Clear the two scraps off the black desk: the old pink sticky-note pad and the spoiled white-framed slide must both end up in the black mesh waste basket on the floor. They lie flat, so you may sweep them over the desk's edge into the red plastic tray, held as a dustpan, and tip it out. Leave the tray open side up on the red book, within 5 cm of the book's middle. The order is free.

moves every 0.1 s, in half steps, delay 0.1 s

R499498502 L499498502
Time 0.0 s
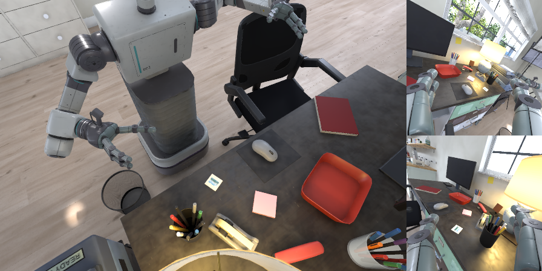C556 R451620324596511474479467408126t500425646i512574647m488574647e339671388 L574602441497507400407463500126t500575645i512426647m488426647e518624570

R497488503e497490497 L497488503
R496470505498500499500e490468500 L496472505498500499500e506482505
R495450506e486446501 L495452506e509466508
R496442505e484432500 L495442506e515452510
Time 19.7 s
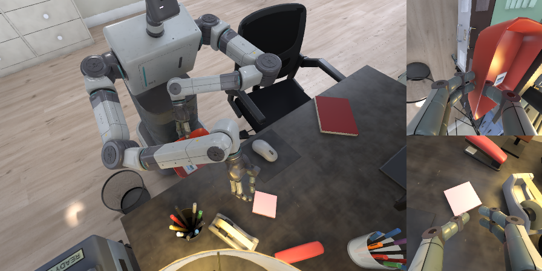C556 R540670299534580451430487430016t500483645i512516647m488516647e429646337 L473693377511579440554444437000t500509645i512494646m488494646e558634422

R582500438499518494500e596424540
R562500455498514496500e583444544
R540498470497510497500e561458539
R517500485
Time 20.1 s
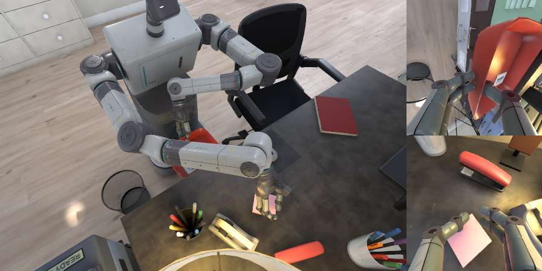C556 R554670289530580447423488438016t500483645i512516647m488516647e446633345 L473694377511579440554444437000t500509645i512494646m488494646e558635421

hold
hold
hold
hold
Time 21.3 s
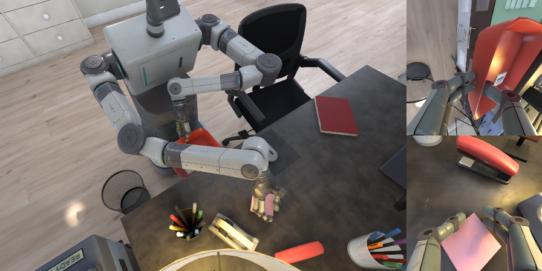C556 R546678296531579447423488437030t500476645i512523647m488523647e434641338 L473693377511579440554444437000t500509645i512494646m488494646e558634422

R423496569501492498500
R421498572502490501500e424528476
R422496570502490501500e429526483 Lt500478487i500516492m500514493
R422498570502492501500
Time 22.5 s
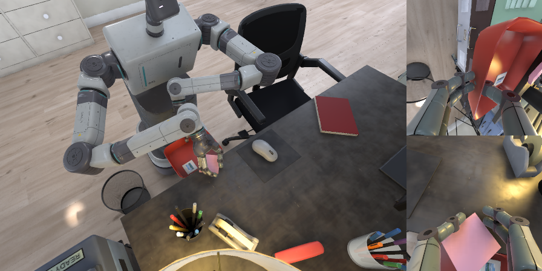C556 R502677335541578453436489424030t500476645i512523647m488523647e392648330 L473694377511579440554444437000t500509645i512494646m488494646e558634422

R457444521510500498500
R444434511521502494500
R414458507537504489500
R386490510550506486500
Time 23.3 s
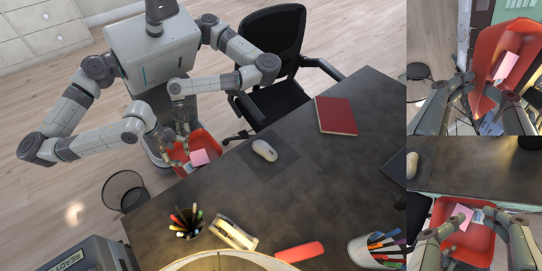C556 R465671341553585494434537434030t500476645i512523647m488523647e342640345 L472694377511579440554444437000t500509645i512494646m488494646e558634422

R421530511537506489500
R454548512526504490500
R486558511515502494500
R500552510
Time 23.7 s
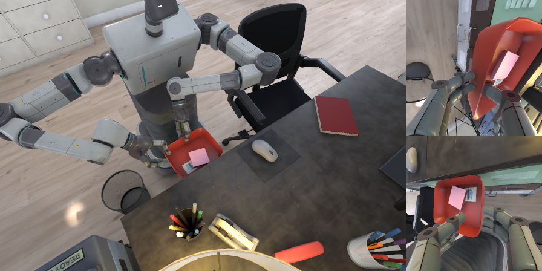C556 R454678344558581509435553445030t500476645i512523647m488523647e327627357 L473694377511579440554444437000t500509645i512494646m488494646e558634422

R506530508
hold
hold
hold
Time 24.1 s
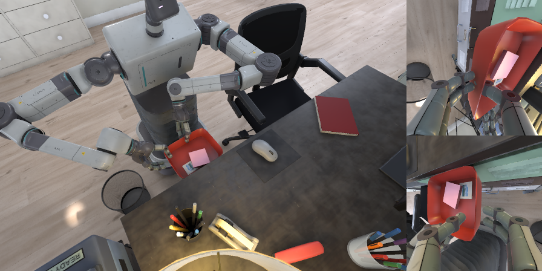C556 R455684344559580510435554446030t500476645i512523647m488523647e328629356 L473694376511579440554444437000t500509645i512494646m488494646e558634422

R512520504t500502500i500497500m500497500
R522542508499498502500t500505500i500494500m500494500
R519546508
R508530506t500505500i500494500m500494500
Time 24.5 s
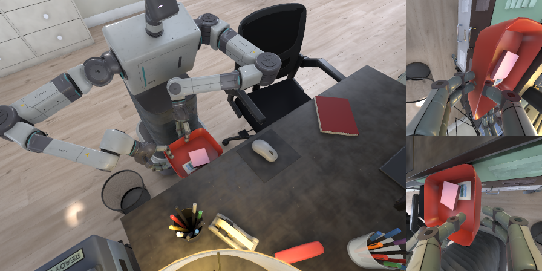C556 R457689345558581510436553445024t500479645i512520647m488520647e331635354 L473694377511579440554444437000t500509645i512494646m488494646e558634422

R501516506t500505500i500494500m500494500
R499508504t500505500i500494500m500494500
R502504501t500505500i500494500m500494500
R502504501t500505500i500494500m500494500
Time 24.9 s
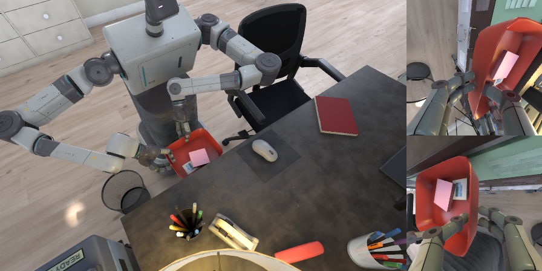C556 R458693346558581510436553445011t500485645i512513647m488513647e331636353 L473694377511579440554444437000t500509645i512494646m488494646e558634422

Rt500505500i500494500m500494500
Rt500505500i500494499m500494499
Rt500501500i500498500m500498500
Rt500508496i500493497m500494497
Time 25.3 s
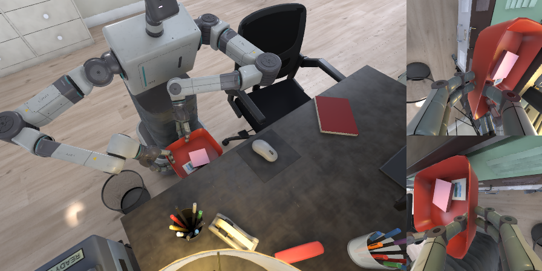C556 R458694346558581510436553445002t500489646i512508647m488508647e331636353 L473694377511579440554444437000t500509645i512494646m488494646e558634422

Rt500517491i500487493m500488493
Rt500522487i500482490m500483491
Ri500483491 L500496503500500500500t500483491i500512494m500511495
Rt500521488 Lt500494497i500504498m500504498
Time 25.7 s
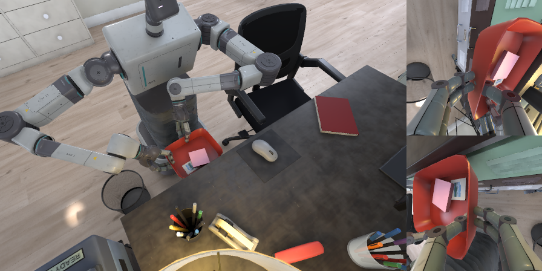C556 R458694346558581510435553445000t500490645i512506646m488506646e331636353 L473694377511579440554445436000t500509645i512494646m488494646e558634422

Ri500484492 L500494503t500501500i500499500m500499500
Lt500501500i500499500m500499500
L499490504t500501500i500498500m500498500
L496480507t500502500i500498500m500498500
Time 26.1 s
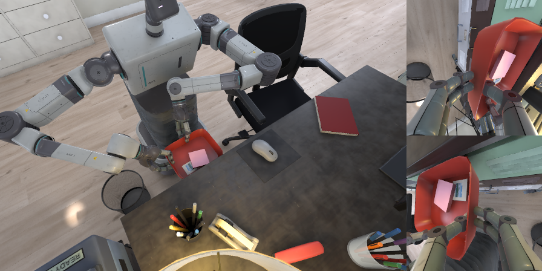C556 R458694345558581510435553445000t500490645i512506646m488505645e331636353 L472692377511579440554444436004t500512645i512491646m488492646e558634422

L494464511t500505500i500494500m500493500
L492446516t500511500i500488500m500487500
L490432518t500516500i500484501m500483501e499468494
L500422513t500517500i500482501m500482501e503462500
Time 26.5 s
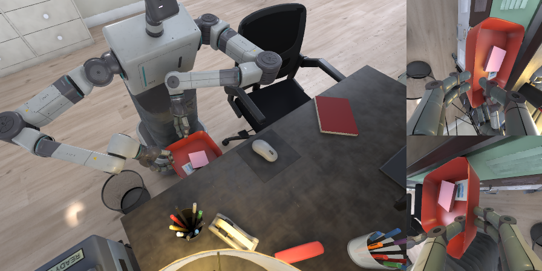C556 R458694345558581510435553445000t500490645i512506646m488506646e331636353 L471683379511579440554444437024t500522645i512481646m488481646e557630421

R499496504 L509418505500498500500t500511500e512462507
R490506518 L521416499i500493500e519466518
R478516531 L528414492502498501500e524464525
R453526539502498501500 L532414490502496501500
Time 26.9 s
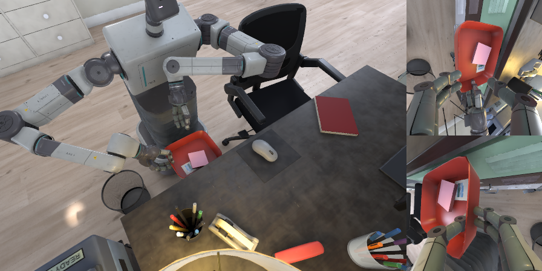C556 R455697349557581510435552445000t500490645i512506646m488506646e330634355 L475664378511580441555445437047t500533646i512469647m488469647e560622423

R430530536500498503500 L532414490
R405534528501496506500 L532414490500496500500
R387536521502494507500e467394556 L530416488
R375538517502494510500e473398561 L530416488502498501500
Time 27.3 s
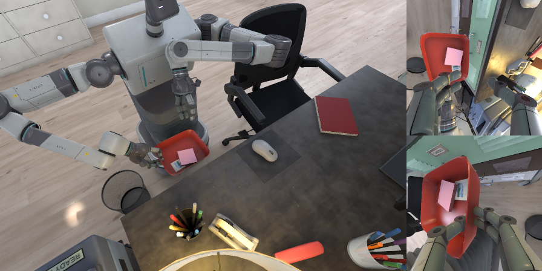C556 R434705354553584512434549443000t500490645i512506646m488506646e322614364 L481647376512580441556446438047t500533646i512468647m488469647e564615428

R376536515501494508500 L529420490502498501500
R374538516501494508500 L528432492
R375536514501492508500 L519450495500498500500e506468518
R375538514502492510500t500522488m500485494 L511472499e504476514
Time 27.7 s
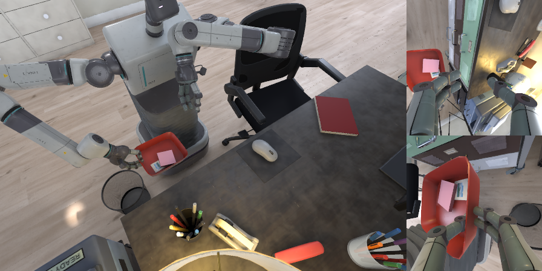C556 R408713357546588514433545440000t500490645i512506646m488506646e319598377 L486635374513581442557447438047t500533646i512468647m488469647e567609432

R376538513502494510500 L504486501e502490507
R377540511504494511500
R376542507505494512500
R379544502507494514500
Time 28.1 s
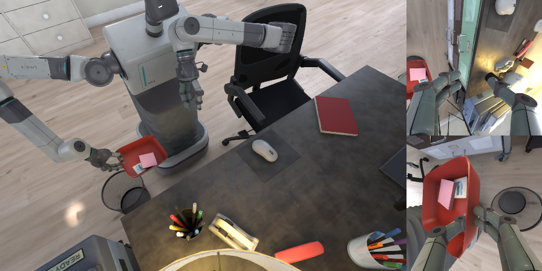C556 R382723359538591519432541439000t500490645i512506646m488506646e317594386 L487634374513581442557447438047t500533646i512468647m488469647e567607433

R375546498507494514500
R380548495510494513500
R380550492511496514500
R381552488512496517500
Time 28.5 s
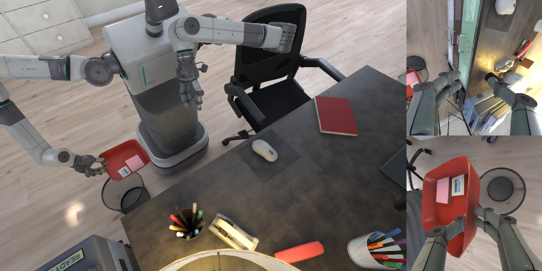C556 R356734357527593526430538439000t500490645i512506646m488506646e317597385 L486634374513581442557447438047t500533646i512468647m488469647e567607433

R383552482513496519500 L500498503
R387554480515496520500
R386556479515496520500
R393552480515498517500
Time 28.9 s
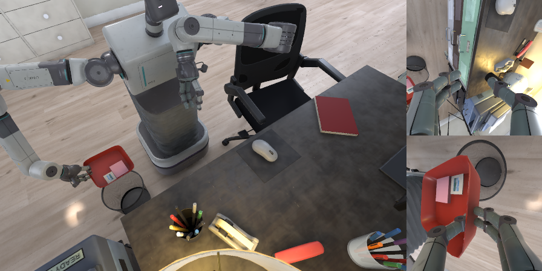C556 R335745354515593535427534441000t500490645i512506646m488506646e317606376 L486635374513581442557447438047t500533646i512468647m488469647e567607433

R401546482513498516500
R423536486510498513500
R445524491507498511500
R473510496505498507500
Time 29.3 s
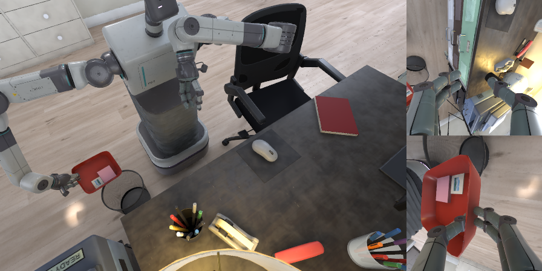C556 R318753351506591542424532443000t500490645i512506646m488505646e319616370 L486635374513581442557447438047t500533646i512468647m488469647e567607433

hold
hold
hold
Rt500523487m500487494
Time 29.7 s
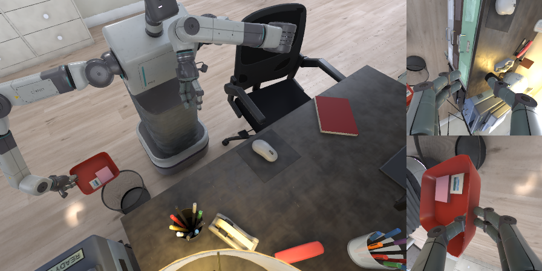C556 R317754350505590542424531442000t500490645i512506646m488505646e319617369 L486634374513581442557447438047t500533646i512468647m488469647e567607433

hold
R502494501
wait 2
R500494500
hold
R502494501
R510494500499498504500
R517496498496496512500
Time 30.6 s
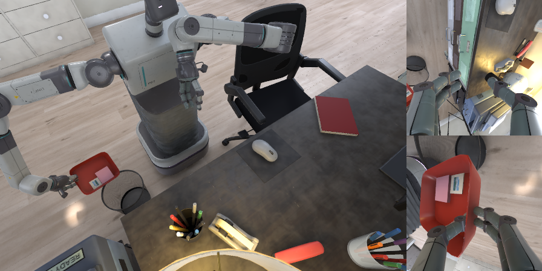C556 R318754350503591542424530442000t500490645i512506646m488505646e319616369 L486635374513581442557447438047t500533646i512468647m488469647e567607433

R529496493494492521500
R540496492492490529500
R553496489488486537500
R559496488486484545500
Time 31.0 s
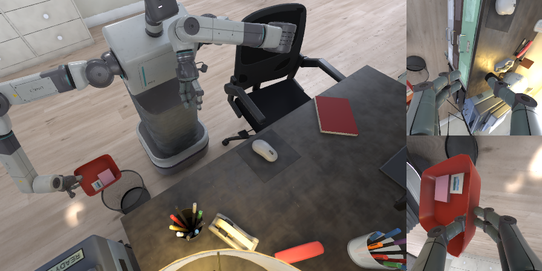C556 R326754348478592533425506434000t500490645i512506646m488505646e320616368 L486635374513581442557447438047t500533646i512468647m488469647e567607433

R564498485484482551500
R566498482483480553500
R566498482483482553500
R561498485484484549500
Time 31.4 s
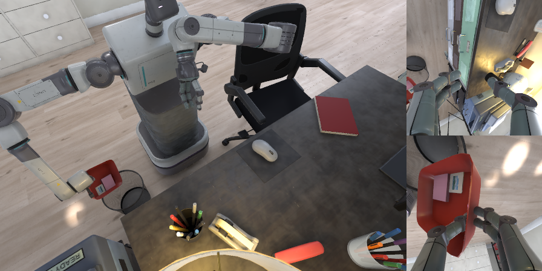C556 R338754343444581517438472427000t500490645i512506646m488505646e324627361 L486635374513581442557447438047t500533646i512468647m488469647e567607433

R558498493489486542500
R551498498491488539500
R546498501494490536500e549580468
R543498504495490535500
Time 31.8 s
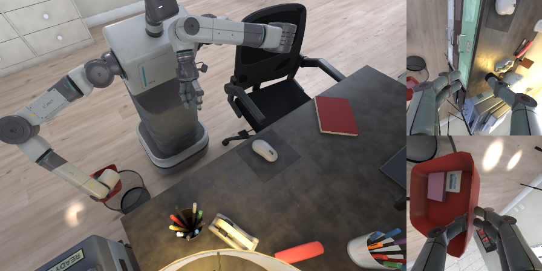C556 R348754342423564507454453425000t500490645i512506646m488504646e331644355 L486634374513581442557447438047t500533646i512468647m488469647e567607433

R544496503495490535500
R543498507497490536500
R543500507498492534500
R543500507496492533500e571562476
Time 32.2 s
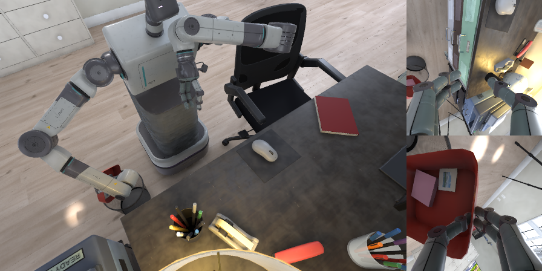C556 R356754343410544500471441424000t500491645i512507646m488504646e343658351 L486635374513581442557447438047t500533646i512468647m488469647e567607433

R542500509496492530500e588538458
R539500506497492529500e607518445
R536496503497492529500e621506444
R536496503496492530500e633510454
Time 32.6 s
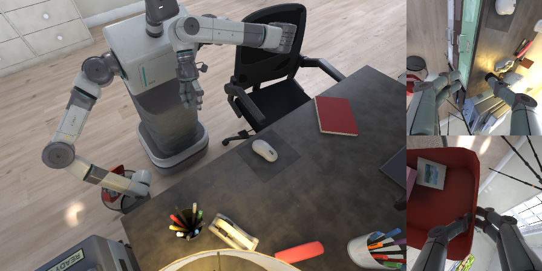C556 R363754344404526494487436425000t500491644i512507646m488504646e363663341 L487634374513581442557447438047t500533646i512468647m488469647e567607433

R539498503495492532500e639516469
R540498502496492533500i500481491e641524486
R536498503496492530500e622524499
R527498504497494523500e595520508
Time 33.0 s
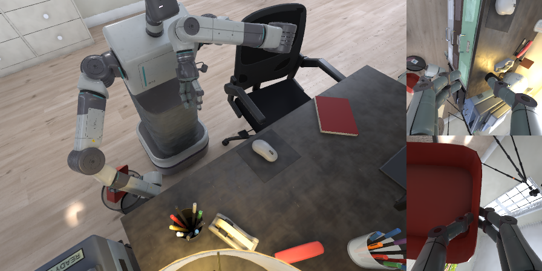C556 R371754343401504488506432427000t500492644i512508647m488505646e390667338 L487635374513581442557447438047t500533646i512468647m488469647e567607433

R517498504499498514500e561514508
hold
hold
R499496502500500500500t500520489i500479490
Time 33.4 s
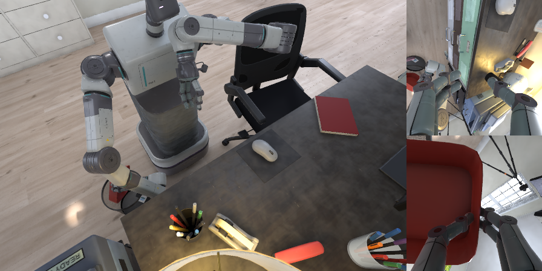C556 R373754344401498487511432428000t500492644i512508647m488505646e397668338 L486634374513581442557447438047t500533646i512468647m488469647e566607433

hold
hold
R484496495502500494500
R466494485504502485500
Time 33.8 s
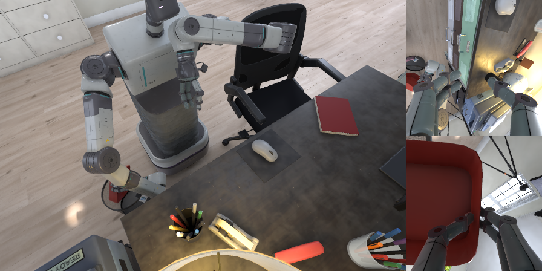C556 R372754343401499486511432428000t500492644i512508647m488505646e396668338 L487635374513581442557447438047t500533646i512468647m488469647e567607433

R443494472505506475500
R426490461507508467500
R417478456510512456500
R426462458513516449500
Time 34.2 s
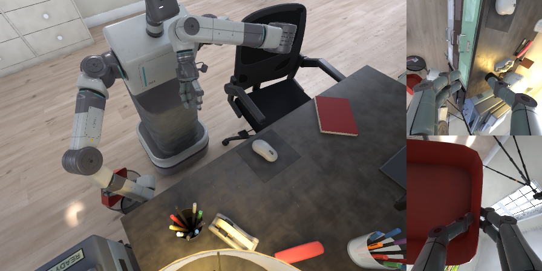C556 R358753336403522493491435424000t500492644i512508647m488505646e378653332 L486635374513581442557447438047t500533646i512468647m488469647e567607433

R454440470514518445500
R483420483515520440500
R515402497515522440500
R539388509517526439500
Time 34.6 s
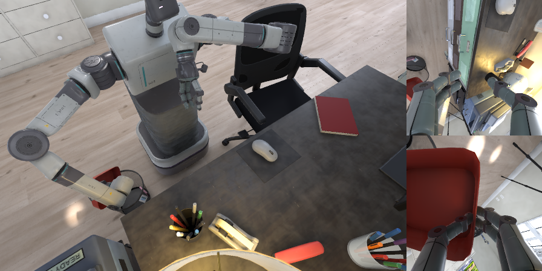C556 R354739332421560510456455422000t500492644i512508647m488504646e343630342 L486634374513581442557447438047t500533646i512468647m488469647e567607433

R553382515518526440500
R554378516519528438500e395504619
R551378516519528438500e428502601 Le500502500
R551380516518526440500
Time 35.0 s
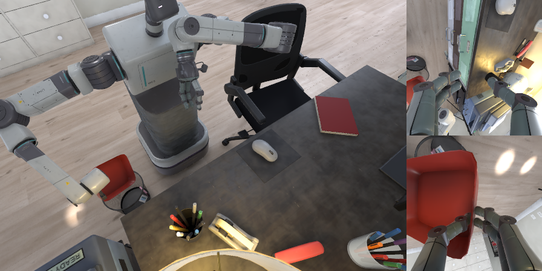C556 R368713335463587532428495431000t500491645i512507647m488504646e320629367 L486634374513581442557447438047t500533646i512468647m488469647e567607433

R560386518514524442500
R574396519510524444500
R585412526503522446500e484518541
R597428530496518451500e489522532
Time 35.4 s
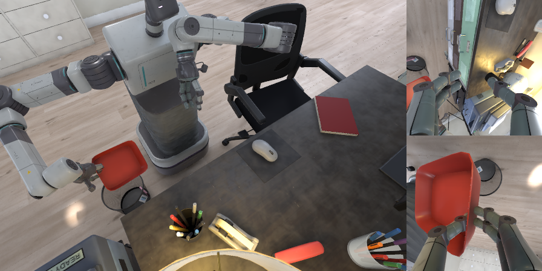C556 R382696339500592538422524442000t500490645i512506647m488505646e313631381 L486634374513581442557447438047t500533646i512468647m488469647e567607433

R607442530493516455500e495518519
R615450530489516460500e498512506
R618454524488514467500e505504484
R618452516490510471500e514496460
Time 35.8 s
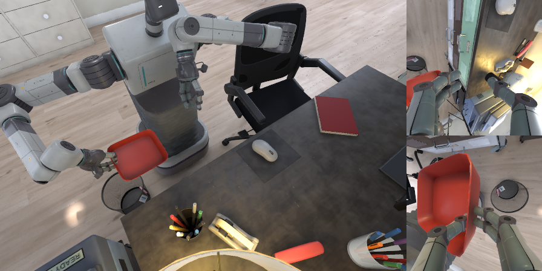C556 R408684344531591528426542447000t500490645i512506647m488505646e313634384 L486635374513581442557447438047t500533646i512468647m488469647e567607433

R622450509490506474500e524488439
R620448505492506478500
R620446502494504479500
R618446501495504481500
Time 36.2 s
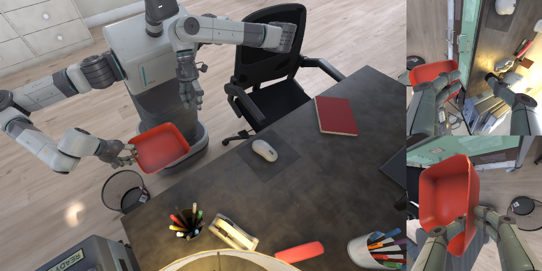C556 R433673345545586522432549446000t500490645i512506647m488505646e318630370 L486635374513581442557447438047t500533646i512468647m488469647e567607433

R619444497495502483500
R619442494495502483500
R619442494495502483500
R619442494495502483500
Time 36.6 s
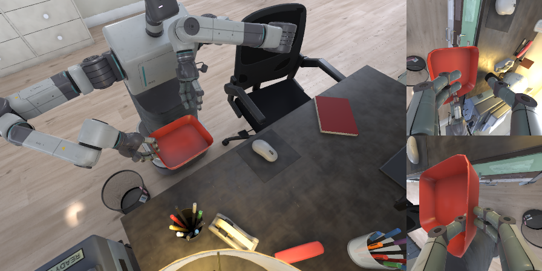C556 R457662343554582519437554445000t500490645i512506646m488505646e331621352 L487635374513581442557447438047t500533646i512468647m488469647e567607433

R612444493496500486500e584452429
R606448494497500487500e582456441
R589456492496502489500e571464454
R562468497498502490500i500483490m500487494e552476471
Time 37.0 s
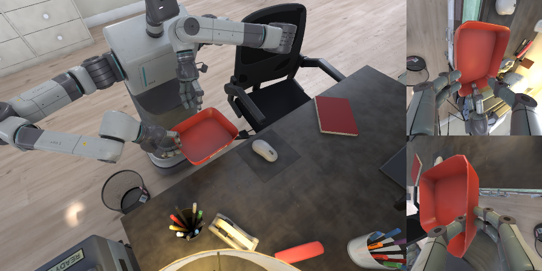C556 R475653342559579517440557443000t500490645i512506646m488505646e347613340 L487635374513581442557447438047t500533646i512468647m488469647e567607433

R534480499
R514490501
hold
hold
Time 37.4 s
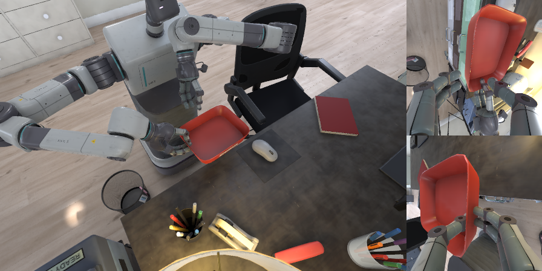C556 R480651341561578516441558443000t500490645i512506646m488506646e351611339 L486634374513581442557447438047t500533646i512468647m488469647e566607433

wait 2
Rt500523486i500483491
R499498504
R499498504501500498500
hold
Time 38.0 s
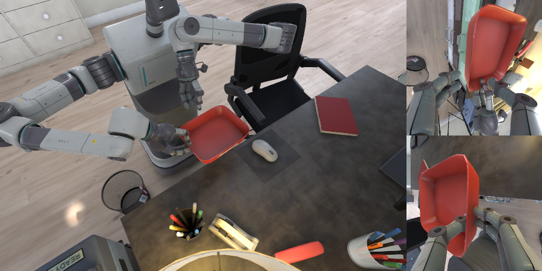C556 R480651341561578516441558443000t500490645i512506646m488506646e350611339 L486635374513581442557447438047t500533646i512468647m488469647e567607433

hold
L507524495498500499500t500496500i500504500m500504500
L513550487t500495500i500506500m500505500
L515566484497500500500t500495500m500505500
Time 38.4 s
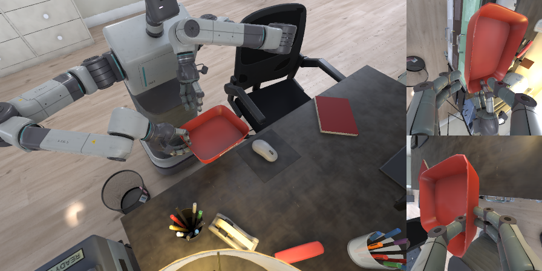C556 R480651341561578516441558444000t500490645i512506646m488506646e350611339 L488641372513580442557446438040t500529646i512472647m488472647e568610433

L513558487t500495500i500506500m500505500
L508546494497502500500t500495500i500506500m500505500
L504530498t500495500i500506500m500505500
L502516501t500495500i500506500m500505500
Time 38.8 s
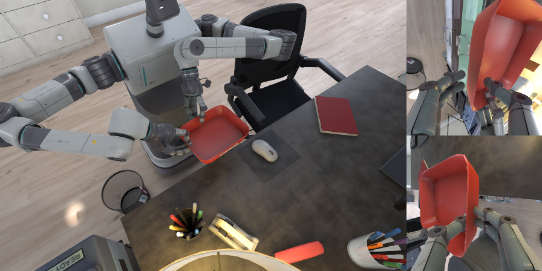C556 R480651341561578516441558444000t500490645i512506646m488506646e350611339 L490650370513579440557445439028t500523646i512479647m488478647e570616435

L500506503t500495500i500506500m500505500
L500502503t500495500i500506500m500505500
L500502503t500495500i500506500m500506500
L500502503t500495500i500506500m500506500
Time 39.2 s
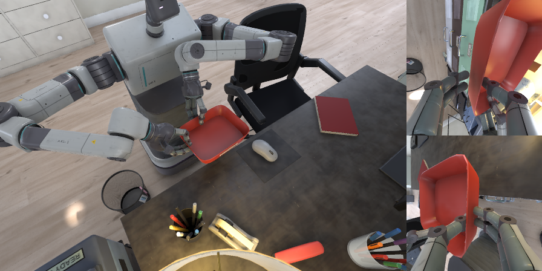C556 R480651341561578516441558444000t500490645i512506646m488506646e350611339 L490652370513579440557445439016t500517646i512486647m488484647e570617435

L500502503t500495500i500506500m500506500
Lt500495500i500506500m500506500
Lt500495500i500506500m500506500
Lt500495500i500506500m500506500
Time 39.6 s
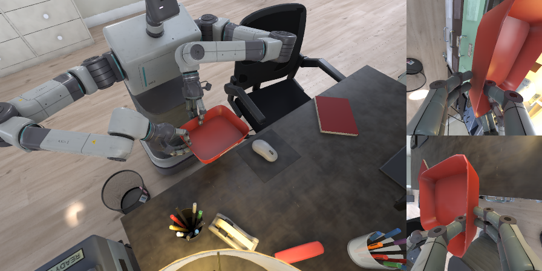C556 R480651341561578516441558444000t500490645i512506646m488506646e350611339 L490652370512579440557445439005t500512646i512491647m488490647e570617435

Lt500495500i500502500m500506500
Lt500496498i500505497m500503498
Lt500488493i500512494m500509495
R500496503t500518490i500488494m500491496 Lt500480488i500518490m500515491
